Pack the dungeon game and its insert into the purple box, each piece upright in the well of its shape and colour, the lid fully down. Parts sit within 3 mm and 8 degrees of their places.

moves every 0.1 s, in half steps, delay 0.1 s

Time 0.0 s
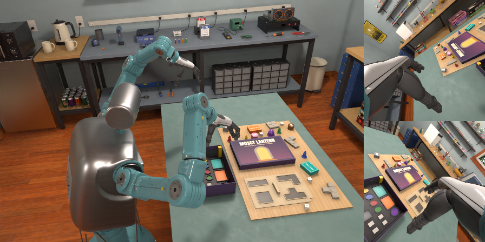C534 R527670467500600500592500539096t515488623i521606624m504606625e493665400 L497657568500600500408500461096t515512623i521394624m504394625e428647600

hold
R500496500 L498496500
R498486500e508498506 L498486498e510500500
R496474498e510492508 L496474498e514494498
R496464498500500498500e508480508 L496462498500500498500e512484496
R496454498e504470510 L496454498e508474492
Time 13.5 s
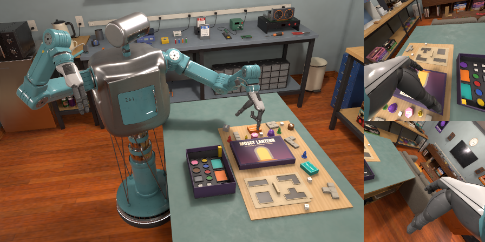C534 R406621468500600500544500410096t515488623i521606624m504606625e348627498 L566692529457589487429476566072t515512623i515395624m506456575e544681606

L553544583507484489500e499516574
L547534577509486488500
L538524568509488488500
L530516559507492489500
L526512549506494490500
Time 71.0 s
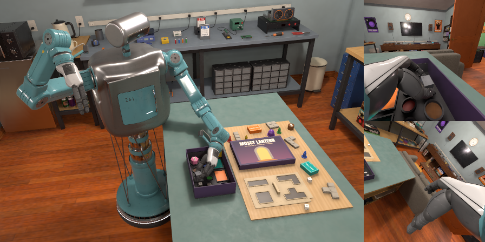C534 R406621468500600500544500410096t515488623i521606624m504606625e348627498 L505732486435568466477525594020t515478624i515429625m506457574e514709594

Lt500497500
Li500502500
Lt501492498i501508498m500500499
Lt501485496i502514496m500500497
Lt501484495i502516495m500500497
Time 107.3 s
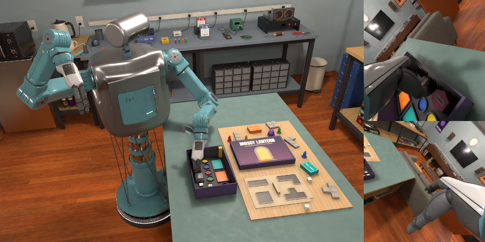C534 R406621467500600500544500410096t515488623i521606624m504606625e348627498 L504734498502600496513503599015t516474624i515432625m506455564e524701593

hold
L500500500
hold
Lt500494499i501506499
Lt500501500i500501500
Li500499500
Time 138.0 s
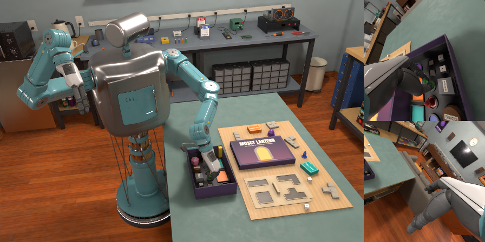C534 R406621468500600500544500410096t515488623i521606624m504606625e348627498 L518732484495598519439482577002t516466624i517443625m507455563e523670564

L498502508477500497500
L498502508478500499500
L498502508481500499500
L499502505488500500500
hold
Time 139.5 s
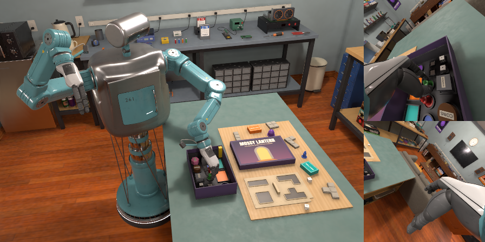C534 R406621468500600500544500410096t515488623i521606624m504606625e348627498 L518733485497600498438500579010t515471624i516437626m507455564e531674574

Lm500503506
Lm500501506
Lm500500505
L500498500
L500496500
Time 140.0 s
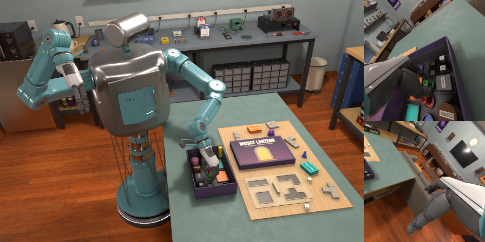C534 R406621468500600500544500410096t515488623i521606624m504606625e348627498 L518733485497600498438500579013t515473624i516434626m507457573e531674574

L500488500
L500466500e508478498
L501442502
L503426505
L507424512500498500500t500502500i500497499
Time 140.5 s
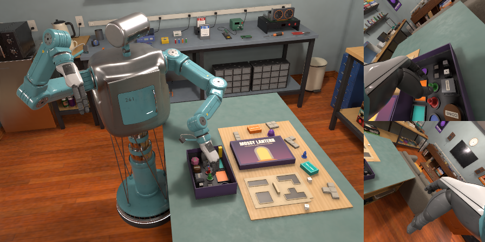C534 R406621468500600500544500410096t515488623i521606624m504606625e348627498 L518724485497600498439500579013t515473624i516434626m507457574e533670574

L522442534502486499500t500507500i500493499
L534466559502476499500
L545484578502468499500i499495500e538490550
L551496588502464499500e538492557
L553500592502464499500e535496560
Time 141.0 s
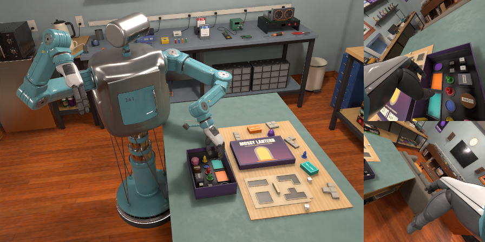C534 R406621468500600500544500410096t515488623i521606624m504606625e348627498 L525713499498600497425500566023t515480624i515426625m507457574e540665581

L552502593502464499500e532498562
L552502593503464501500
L552502590503464501500
L552502590504464500500
L553502592504464500500
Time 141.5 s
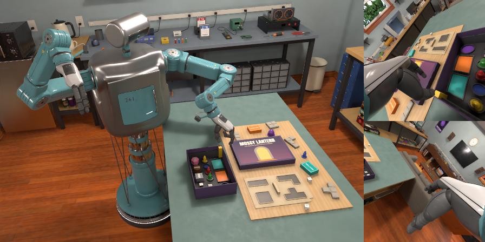C534 R406621468500600500544500410096t515488623i521606624m504606625e348627498 L539713523499600498408500539024t515480624i515426625m507457574e548665598

L553502592502464499500
L553500592502464499500
L552500590503466501500e510476566
L551502588503466501500
L545510578503468501500
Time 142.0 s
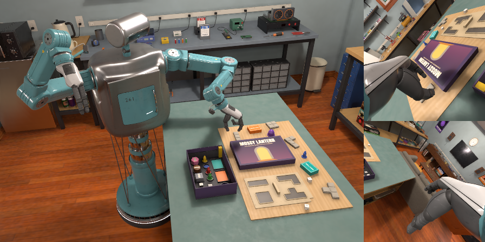C534 R406621468500600500544500410096t515488623i521606624m504606625e348627498 L553713547500600499400500508024t515480624i515426625m507457574e552661616

L536520565503472501500
L522534542502482499500
L512542521
L504530507
L501512502
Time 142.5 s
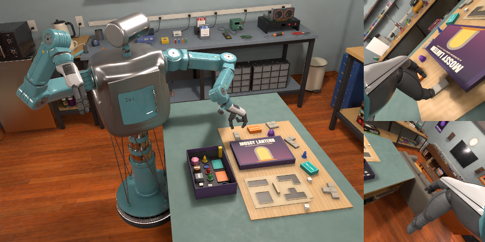C534 R406621468500600500544500410096t515488623i521606624m504606625e348627498 L560720559500600500400500491024t515480624i515426625m507457574e552660627

hold
hold
L500520500
L500542500
L500550500
L500546500
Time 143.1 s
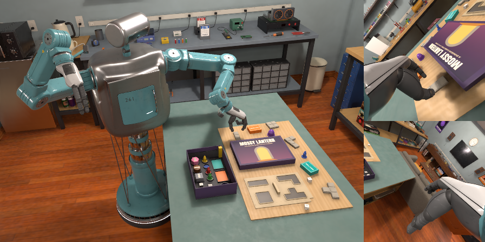C534 R406621468500600500544500410096t515488623i521606624m504606625e348627498 L560725559500600500400500492024t515480624i515426625m507457574e552662626

L500540500
L500534500
L500520500
hold
hold
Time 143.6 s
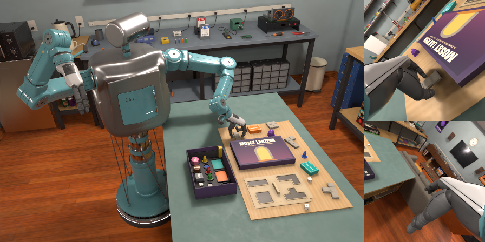C534 R406621468500600500544500410096t515488623i521606624m504606625e348627498 L560734559500600500400500492024t515480624i515426625m507457574e551666625

hold
L500500500t500498500i500502500
Lt500492500i500507500
Lt500489500i500511500
Lt500497500i501502500
Lt500492498i501507498m500500498
Lt501488497i502512497m500500497
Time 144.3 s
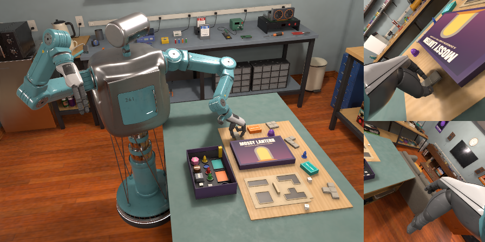C534 R406621468500600500544500410096t515488623i521606624m504606625e348627498 L560734559500600500400500492013t515472624i515433625m507457574e551666625

Lm500500497
Lm500500497
Lt501488497i501511497m500500497
Lm500500497
Lm500500497
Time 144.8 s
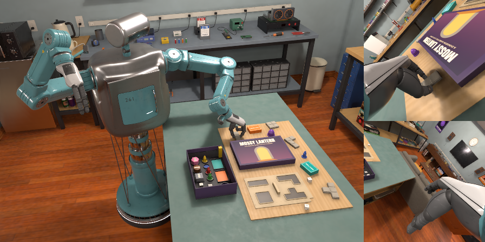C534 R406621468500600500544500410096t515488623i521606624m504606625e348627498 L560734559500600500400500492010t515471624i516435625m507456569e551666625

hold
Lm500500497
hold
L500486500
L500464500m500499498
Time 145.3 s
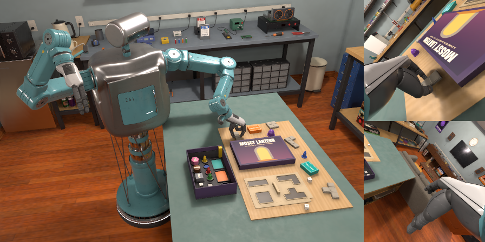C534 R406621468500600500544500410096t515488623i521606624m504606625e348627498 L560734559500600500400500492010t515471624i515435625m507456565e551666625

L500442500
L500428500
L497424499
L496428500499500503500
L493440500496500509500
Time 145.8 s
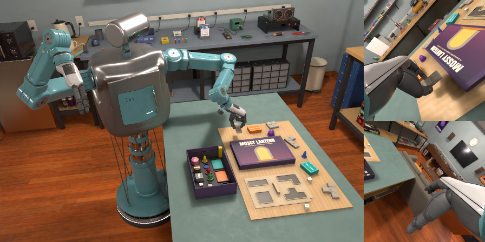C534 R406621468500600500544500410096t515488623i521606624m504606625e348627498 L559718559500600500400500492011t515471624i515435625m507455563e552661627

L493456500492500518500
L493470500490500522500
L493480500489500520500
L495486499492502514500
hold
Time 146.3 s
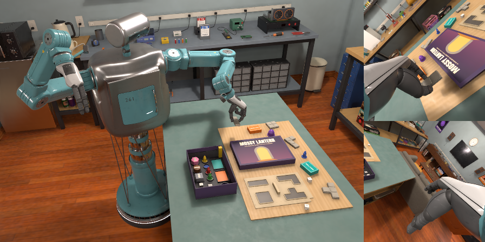C534 R406621468500600500544500410096t515488623i521606624m504606625e348627498 L557708559485599492402484492011t515471624i515435625m507455563e552656632

hold
L500500500
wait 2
B505499500
B515497500
B526494500
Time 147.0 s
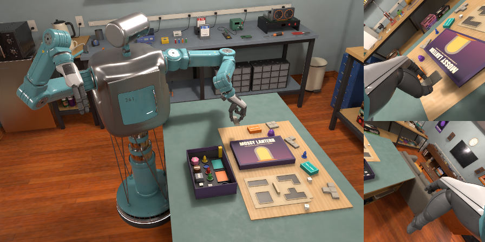C534 R406621467500600500544500410096t515488623i521606624m504606625e349627498 L557708558483598491402483493011t515471624i515435625m507455563e552655633

B536492501
B545491501
B552489501
B557488500
B561487501
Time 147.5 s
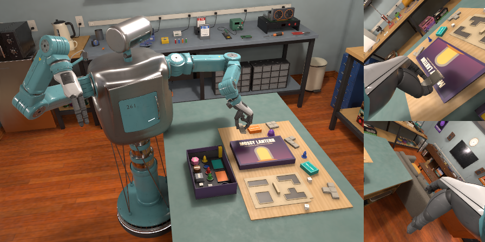C534 R412621447500600500544500410096t515488623i521606624m504606625e354627477 L562708538483598491402483493011t515471624i515435625m507455563e557655612

B564486501
B565486501
B563487500
B560487501
B555488501
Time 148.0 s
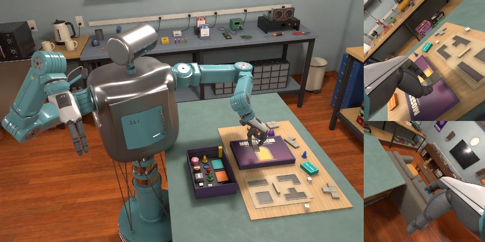C534 R421621411500600500544500410096t515488623i521606624m504606625e363627442 L571708503483598492402483493011t515471624i515435625m507455563e566655578

B549489501
B541491500
B532493500
B522496500
B511498500
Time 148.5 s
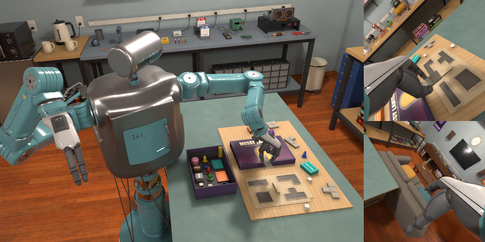C534 R427621386500600500545500410096t515488623i521606624m504606625e369627417 L577708478483598492402483493011t515471624i515435625m507455563e572655553

hold
hold
hold
hold
hold
